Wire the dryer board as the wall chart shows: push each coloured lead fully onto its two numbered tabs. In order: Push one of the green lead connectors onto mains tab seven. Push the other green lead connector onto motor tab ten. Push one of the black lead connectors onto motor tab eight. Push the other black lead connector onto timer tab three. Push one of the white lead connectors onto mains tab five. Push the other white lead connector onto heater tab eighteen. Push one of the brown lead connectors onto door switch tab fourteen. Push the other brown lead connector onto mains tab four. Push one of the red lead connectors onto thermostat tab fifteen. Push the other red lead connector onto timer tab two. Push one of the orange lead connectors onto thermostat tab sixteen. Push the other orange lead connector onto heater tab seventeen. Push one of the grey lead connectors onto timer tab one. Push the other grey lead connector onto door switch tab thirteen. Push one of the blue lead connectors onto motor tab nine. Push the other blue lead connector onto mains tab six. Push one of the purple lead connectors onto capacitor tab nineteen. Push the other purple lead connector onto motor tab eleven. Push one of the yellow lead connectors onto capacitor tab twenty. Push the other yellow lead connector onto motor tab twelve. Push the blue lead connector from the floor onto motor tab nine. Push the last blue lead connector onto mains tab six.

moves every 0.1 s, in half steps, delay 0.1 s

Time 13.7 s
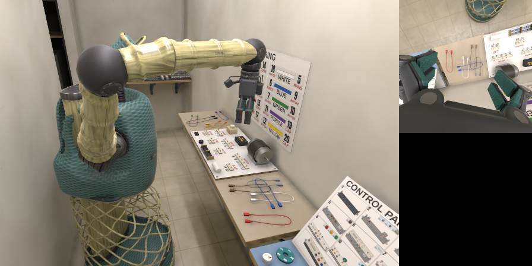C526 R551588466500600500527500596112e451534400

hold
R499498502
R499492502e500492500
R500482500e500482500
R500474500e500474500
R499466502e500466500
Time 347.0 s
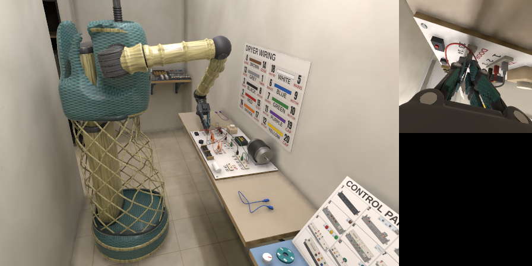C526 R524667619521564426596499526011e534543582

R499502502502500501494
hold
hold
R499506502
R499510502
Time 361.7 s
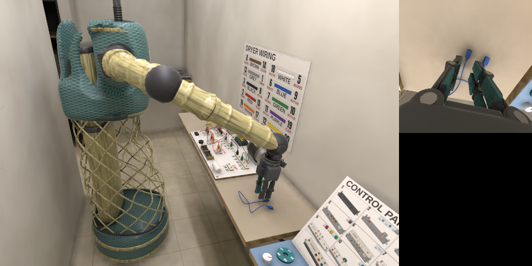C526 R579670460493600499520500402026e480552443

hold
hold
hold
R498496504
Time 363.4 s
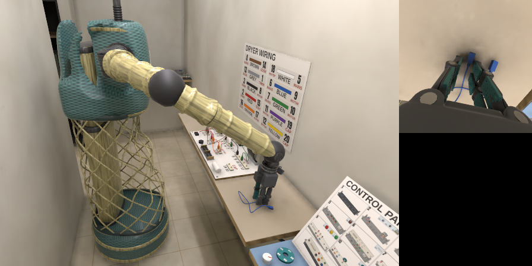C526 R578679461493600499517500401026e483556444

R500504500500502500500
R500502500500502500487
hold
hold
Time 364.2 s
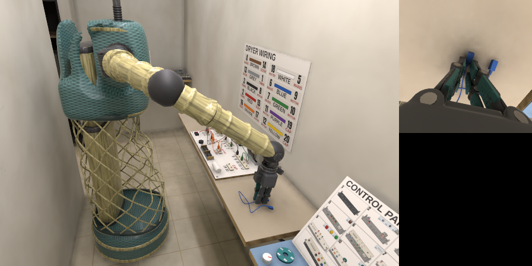C526 R578680461493600499516500401011e482556444

hold
hold
hold
R499496502
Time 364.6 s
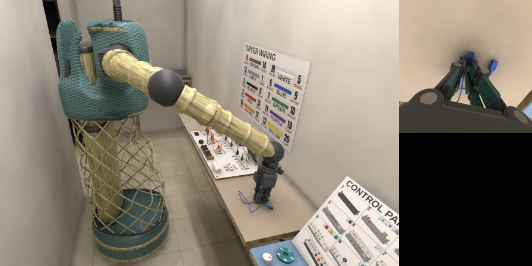C526 R578680461493600499516500401011e482556444

R499490502500498500500
R500478500501496498500
R500466500501492498500
R500452500501488498500
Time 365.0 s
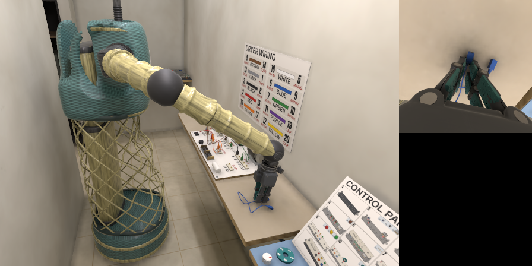C526 R578678461494600499517500401011e481555443

R500442500499484497500
R500432500499480497500
R502424501501474498500
R503412497501468498500
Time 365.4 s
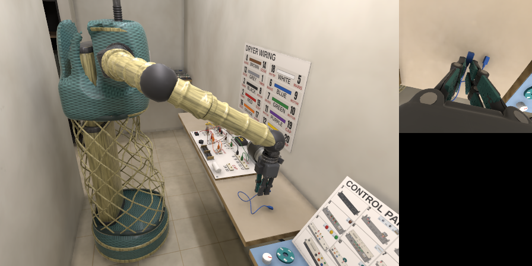C526 R578666461496600498529499404011e476550440

R503402499501464498500
R502388496503460499500
R502380496503456499500
R503368497501450498500
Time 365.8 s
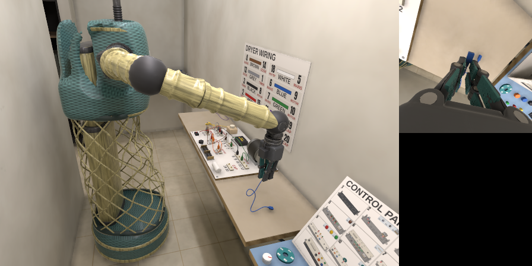C526 R578645460498600499553500415011e469544437

R503360497501444498500e473476491
R504360495502440501500
R506362492499438502500
R512368488499440502500
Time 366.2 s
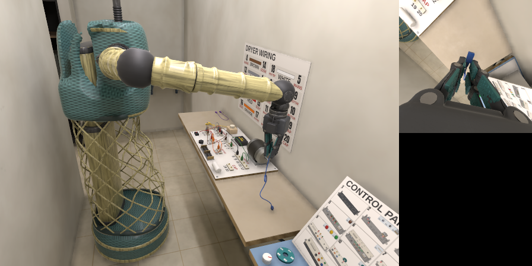C526 R579616458500600500582500443011e463538435

R515382485499444502500
R519394482499448502500
R519406480499454502500
R519420480500458500500
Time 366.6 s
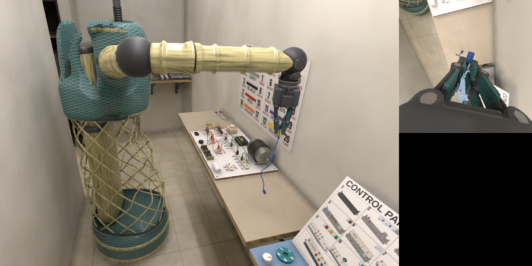C526 R582590455500600500598500483011e463531436

R519430482500464500500
R517440481498468499500
R517450481498474499500
R516464483499478502500
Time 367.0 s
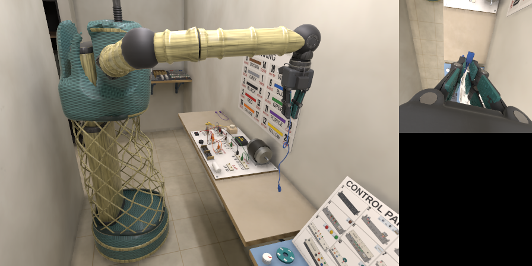C526 R586574450500600500599500511011e466526440

R518472484500482500500
R518486484498488499500
R515494485498494499500
R511500490
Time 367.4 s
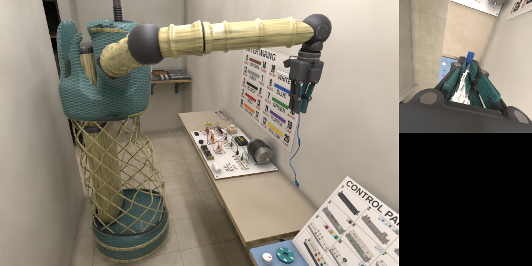C526 R590569446500600500597500524011e470524442

R508502492
R503502497
hold
hold
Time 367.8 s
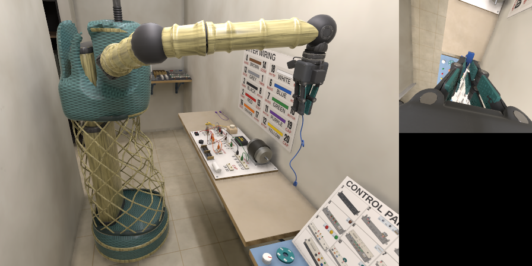C526 R592569443500600500597500525011e472524444

hold
hold
hold
hold
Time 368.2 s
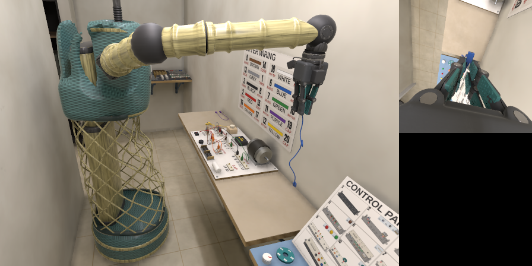C526 R592569444500600500597500525011e472524444

hold
hold
hold
hold
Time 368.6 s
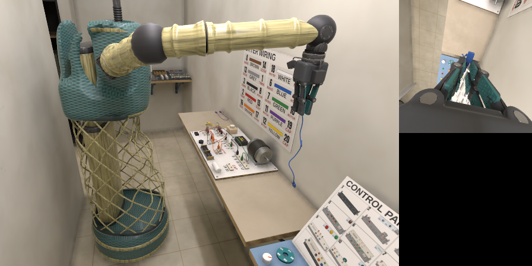C526 R592569443500600500597500525011e472524444

R498506506
R497516512
R495532522
R490546533
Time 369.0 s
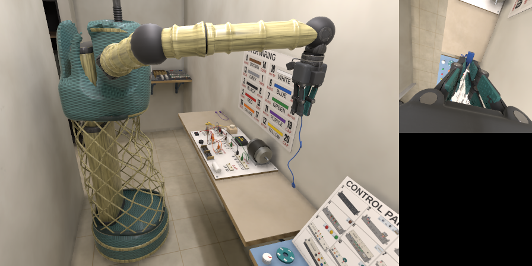C526 R592571444500600500597500525011e472524443

R488564543
R487578551
R484588558
R482592562
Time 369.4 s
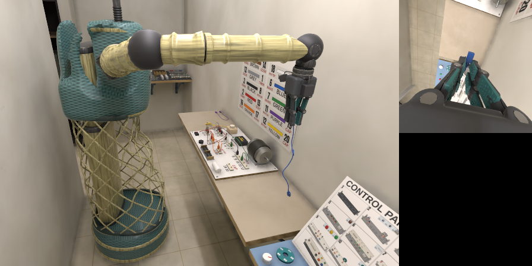C526 R590585453500600499597500525011e470528441

R480588567498498499500e498532490
R479586574496498498500e502528494
R479576580494500498500
R476570586493500497500
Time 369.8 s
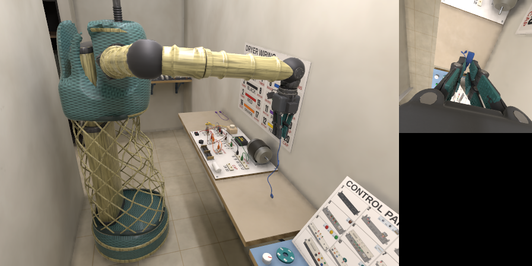C526 R586605467501600497597500526011e470534439

R475568589491500496500
R475570589488500497500
R477568590485500496500
R477564588478500495500
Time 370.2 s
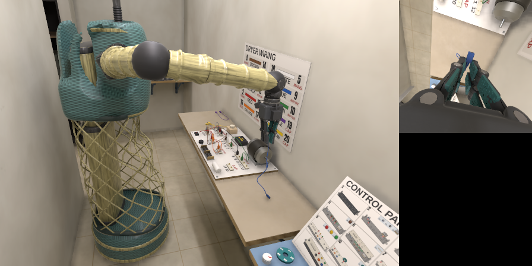C526 R581620486503599490597500526011e474535441

R477562588469500491500
R477562590459500489500e582490563
R476562592454500487500
R477560590452500486500
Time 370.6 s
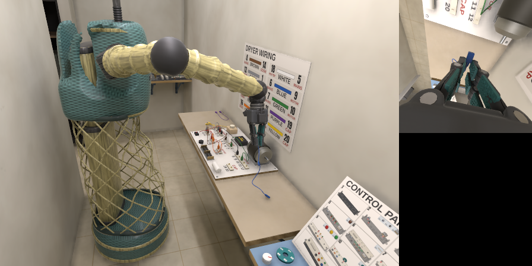C526 R576634505509594467597500526011e487533451

R478556586451500488500e613504618
R477556584453500488500e607532620
R479562578461500490500e594550615
R482568573471500492500
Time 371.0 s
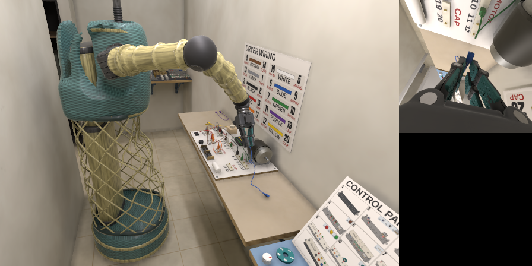C526 R571647523517575436597500526011e511535475

R484564556483500495500
R489556541
R492540525
R494526515500498500500
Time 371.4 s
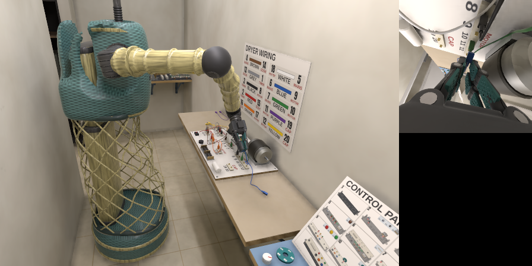C526 R568661536520564426597500526011e524545493

R497512507
hold
hold
hold
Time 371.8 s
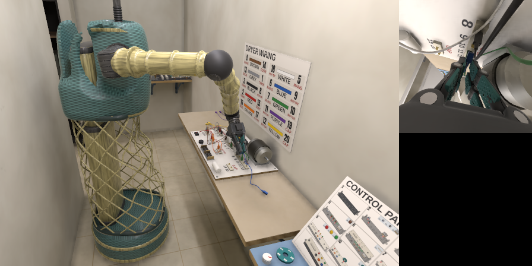C526 R567665538521564426596500527011e526547496

hold
hold
R500500500
hold
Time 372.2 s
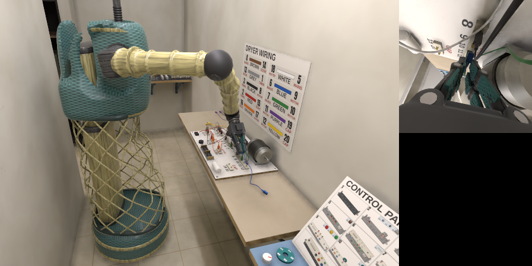C526 R567665538521564426596500527011e526547496

hold
R500500500
hold
hold
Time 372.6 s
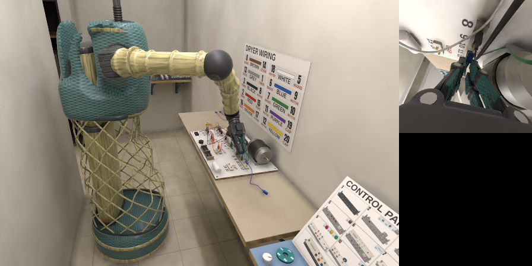C526 R567665538521564426596500527011e526547496

R500508496500502500500
R501516494
R501516498
R500508504
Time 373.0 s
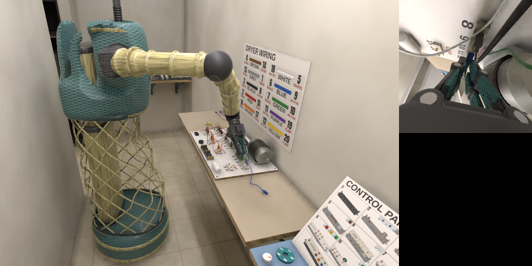C526 R567667537520564426597500526011e526549496

R499502508
R499500508
R496500509
R496500514
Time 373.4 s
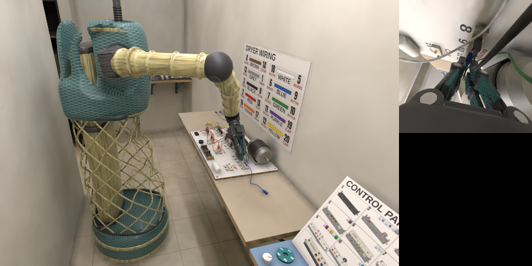C526 R567668537520564426597500526011e526549497

R496498515
R495498517e501506503
R495500517e501506503
R494502513e501502503
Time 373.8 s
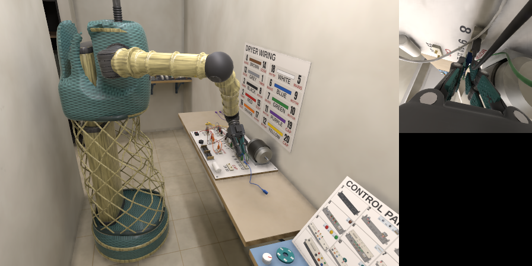C526 R567667539520563425597500526012e527550498

R495502511e501500503
R496502509e501504503
R497502507e500502500
Re499504497
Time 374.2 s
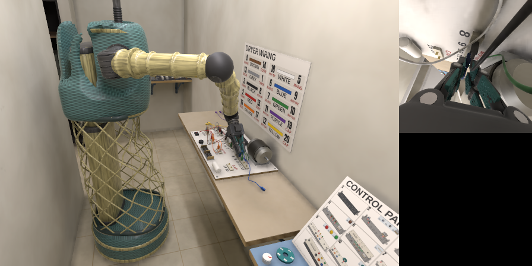C526 R567667541520563425597500526012e527550499

R498502506
hold
hold
hold
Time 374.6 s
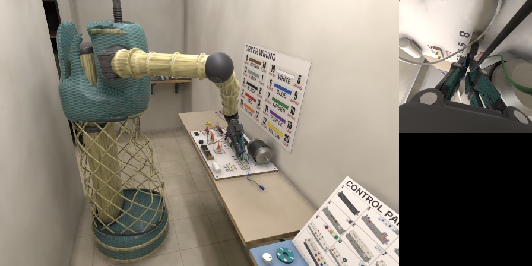C526 R567667541520563425597500526011e527550499

R498502504502500501494
R498502504502500501494
R498502504502500501494
hold
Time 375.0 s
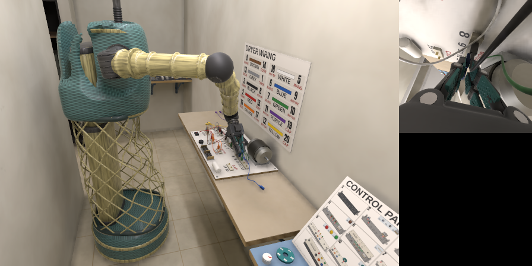C526 R566667541520563425597500526011e527550499

hold
R498502506496500500500
R496502509488500497500
R497506507490500498500
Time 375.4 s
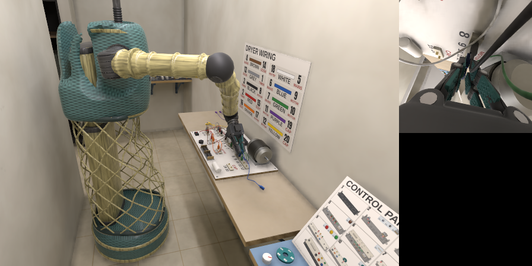C526 R566667541521561423597500526011e528551500

R498510504
R499514502
R497518501
R498520499
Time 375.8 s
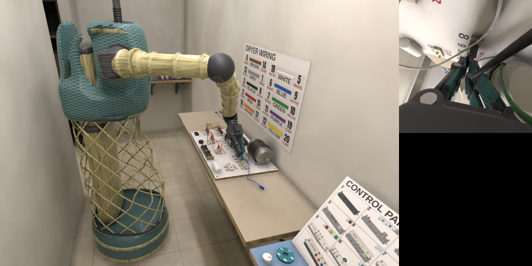C526 R566668542521558421597500526011e529552504

R498520499
R498522499
R499528497
R503502499500500500500
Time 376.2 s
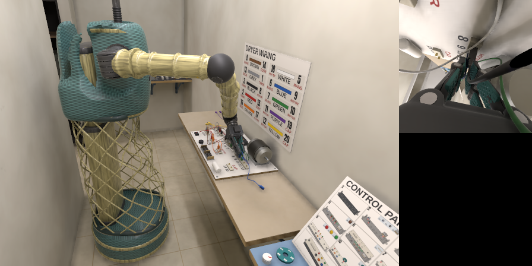C526 R566669542522557421597500526011e530553504

R500500500502500501500
hold
hold
hold
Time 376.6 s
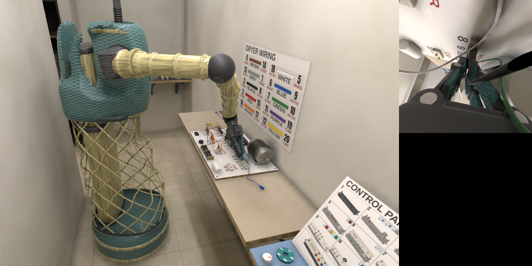C526 R566669542521558421597500526011e529552504

hold
R499500502502500501500
R497498501
hold
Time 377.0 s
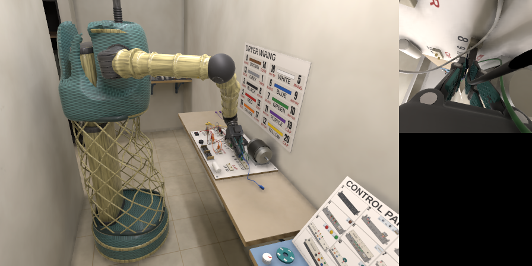C526 R566669542521558422597500526011e529552504

hold
R499500502
hold
hold
hold
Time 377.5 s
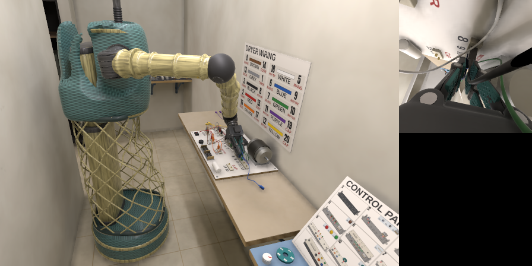C526 R566669542521558422597500526011e529552504

R499500502500500500515
hold
hold
R500498500
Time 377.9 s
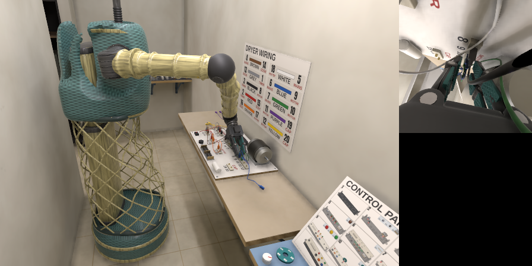C526 R566669542521558422597500526026e529552504

R501494498502502501500
R499482497504506502500
R499462493510516502500
R503438484518528503500
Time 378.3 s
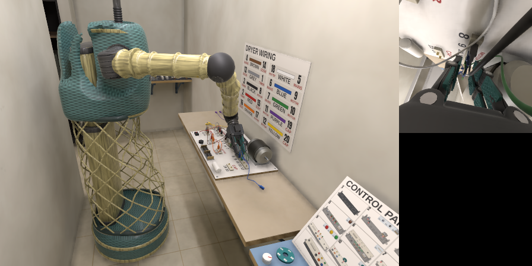C526 R566667541518560422597500523026e529551503

R506428472525542502500
R505442463528556501500
R507462457531564498500e455504418
R508482460538562492500e446520407
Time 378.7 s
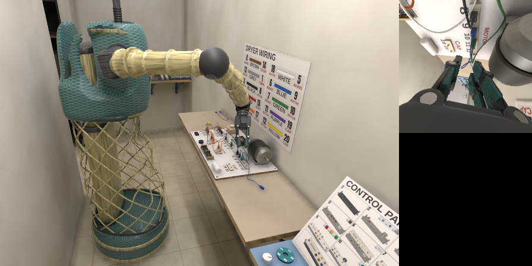C526 R567654535493574433599499488026e522545489

R509492463540560487500
R508496460538562483500
R511500459529566482500
R513502455520570485500
